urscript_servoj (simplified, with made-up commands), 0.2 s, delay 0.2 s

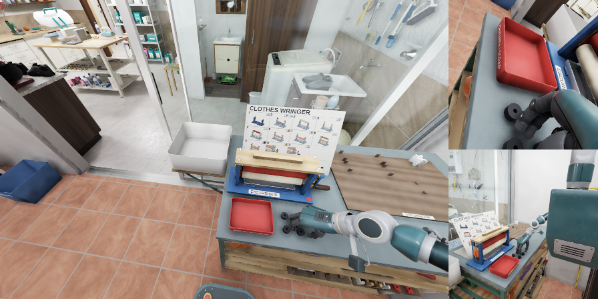R joints 83 86 -121 121 98 -27 -45, 350 -243 29, 0 0 -100, 44 90 0, 34, tips 15 22 125, 24 71 125, 6 71 125, -10 39 63, -21 39 59. Torso joints 791. Base. Camera 132 6 634, 69 10 -72, 14 -99 0
servoj([1.4536, 1.5028, -2.1031, 2.1126, 1.7051, -0.4781, -0.7926])
rq_move(164)
set_thumb([0.015, 0.022, 0.125])
set_index([0.024, 0.071, 0.125])
set_middle([0.006, 0.071, 0.125])
set_ring([-0.010, 0.039, 0.063])
set_little([-0.021, 0.039, 0.059])
set_torso([0.791])
set_base([0.000, 0.000, 0.0000])

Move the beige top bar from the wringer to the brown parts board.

servoj([1.5142, 1.5825, -2.0122, 2.1910, 1.7156, -0.6234, -0.7399])
set_ring([-0.010, 0.040, 0.064])
set_little([-0.021, 0.039, 0.060])
set_base([0.000, 0.000, 0.0001])
